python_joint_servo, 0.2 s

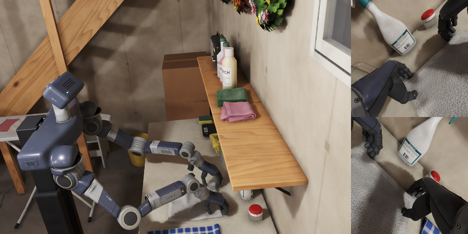R joints 12 50 -46 56 24 -57 16, 673 -95 17, 1 0 -100, 98 20 1, 44, tips 15 17 124, 21 76 126, 4 76 125, -13 77 122, -28 79 109. L joints 12 50 -46 56 24 -58 17, 673 97 19, 1 -1 -100, -98 18 -2, 44, tips 15 -18 124, 21 -76 125, 4 -76 125, -13 -77 122, -28 -78 110. Torso joints 620. Base. Camera 560 -1302 1170, -3 89 -46, 100 -2 -9
right.servo_j([0.201, 0.869, -0.803, 0.969, 0.410, -1.002, 0.281])
right.gripper.move(0.044)
right.move_thumb(0.015, 0.017, 0.124)
right.move_index(0.021, 0.076, 0.126)
right.move_middle(0.004, 0.076, 0.125)
right.move_ring(-0.013, 0.077, 0.122)
right.move_little(-0.028, 0.079, 0.109)
left.servo_j([0.212, 0.870, -0.810, 0.980, 0.412, -1.006, 0.298])
left.gripper.move(0.044)
left.move_thumb(0.015, -0.018, 0.124)
left.move_index(0.021, -0.076, 0.125)
left.move_middle(0.004, -0.076, 0.125)
left.move_ring(-0.013, -0.077, 0.122)
left.move_little(-0.028, -0.078, 0.110)
torso.move(0.620)
base.move(0.000, 0.000, 0.000)

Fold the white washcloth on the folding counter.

right.servo_j([0.201, 0.864, -0.803, 0.963, 0.409, -0.993, 0.279])
right.move_middle(0.004, 0.077, 0.125)
left.servo_j([0.209, 0.870, -0.809, 0.973, 0.413, -1.000, 0.297])
left.gripper.move(0.043)
left.move_ring(-0.012, -0.076, 0.122)
left.move_little(-0.028, -0.079, 0.110)
